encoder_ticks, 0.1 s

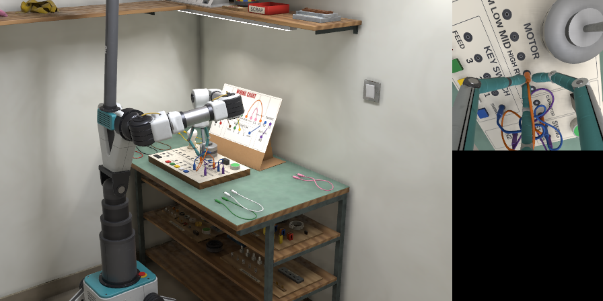R joints 107 22 -102 96 -80 82 -61, 496 21 899, 1 0 -100, 67 -74 1, 9, tips 0 -11 198, 13 7 199, -8 2 198. Torso joints 282. Base. Camera -1128 -2283 1935, 57 74 -34, 79 -61 0
3268,2302,887,3135,1134,2979,1358,9,0,-11,198,13,7,199,-8,2,198,282,0,0,2048

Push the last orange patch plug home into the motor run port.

3268,2302,888,3135,1133,2979,1358,8,0,-12,200,10,6,199,-6,4,199,282,0,0,2048
